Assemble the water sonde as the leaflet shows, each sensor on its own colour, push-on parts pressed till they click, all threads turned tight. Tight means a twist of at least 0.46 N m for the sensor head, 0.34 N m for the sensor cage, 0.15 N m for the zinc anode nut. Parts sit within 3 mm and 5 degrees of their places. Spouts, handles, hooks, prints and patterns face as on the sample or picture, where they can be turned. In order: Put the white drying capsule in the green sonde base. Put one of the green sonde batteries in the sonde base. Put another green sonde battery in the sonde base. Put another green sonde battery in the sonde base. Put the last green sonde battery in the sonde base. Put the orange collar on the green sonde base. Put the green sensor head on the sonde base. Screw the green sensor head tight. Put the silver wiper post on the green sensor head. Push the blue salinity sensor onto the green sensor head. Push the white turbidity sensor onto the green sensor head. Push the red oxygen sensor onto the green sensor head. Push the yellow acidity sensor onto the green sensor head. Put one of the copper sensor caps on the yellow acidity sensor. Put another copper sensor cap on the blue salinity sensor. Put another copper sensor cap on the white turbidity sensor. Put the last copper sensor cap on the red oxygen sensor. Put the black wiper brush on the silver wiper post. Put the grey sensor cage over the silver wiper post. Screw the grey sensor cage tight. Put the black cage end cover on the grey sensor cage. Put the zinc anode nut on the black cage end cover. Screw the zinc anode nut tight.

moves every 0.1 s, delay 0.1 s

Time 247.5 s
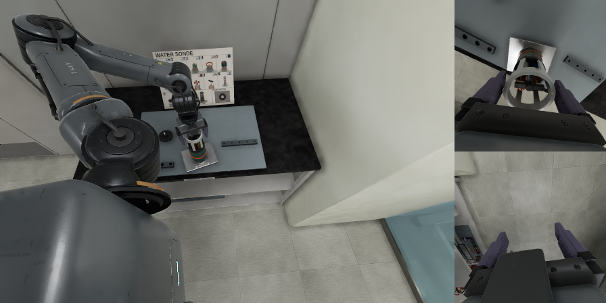C560 R589701175500600500521500402094e499654167 L465668360500600499582500557091e402561349 E578560

L500500500500448500500
L500500500500447500500e498507498
L500499500500448500500
L500499500500448500500e498507498
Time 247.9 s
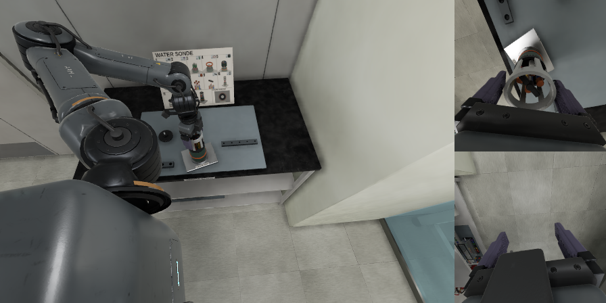C560 R589701175500600500521500402094e499654167 L465668360501600500525500597091e401564348 E578560

L500500500500448500500
L501501500500448500500e498508499
L500500500499448500500
L500500500499447500500e498508498
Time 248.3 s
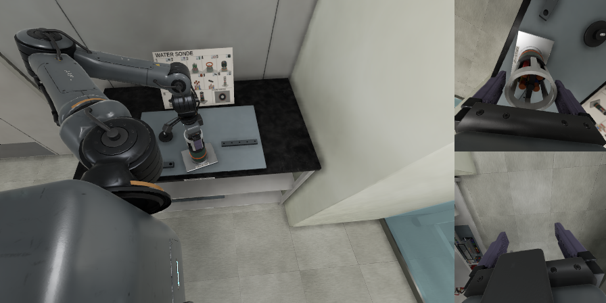C560 R589702175500600500521500402094e499654167 L465668360501600500440501580091e400568347 E578560

L500500500500447500500
L500499500500450500500
L500500500500460500500e498506499
L500500501500472500460
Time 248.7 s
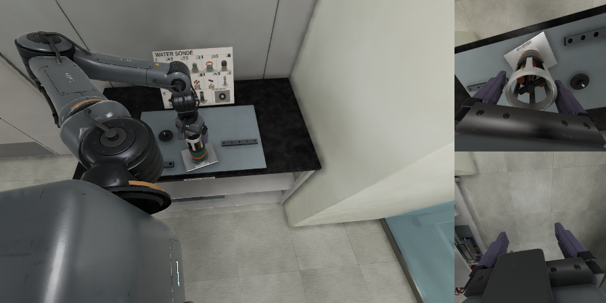C560 R589701175500600500521500402094e499654167 L465668360501600500403500525091e399568347 E578560

L500500500500483500460
L500500500500492500460
hold
L500500500500500500460
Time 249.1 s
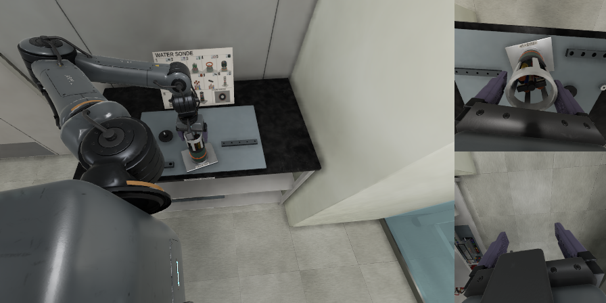C560 R589701175500600500521500402094e499654167 L465668360500600501400500503080e399570346 E578560

L502500500500500500460
L501500500500500500490
L501500500500500500490
L501500500500500500490
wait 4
L502500500500522500500
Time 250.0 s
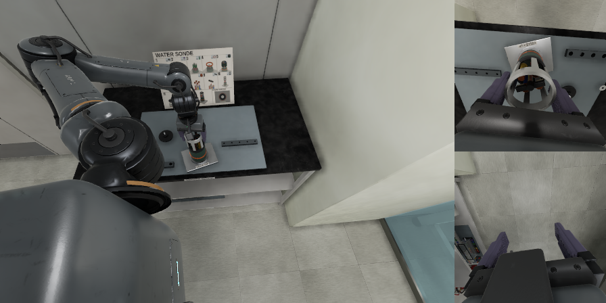C560 R589701175500600500521500402094e499654167 L465668360500600501400500502076e399570346 E578560

L502500500500544500500e502496502
L502501500500550500500
L501501500500551500500e502495502
L501501500500552500500
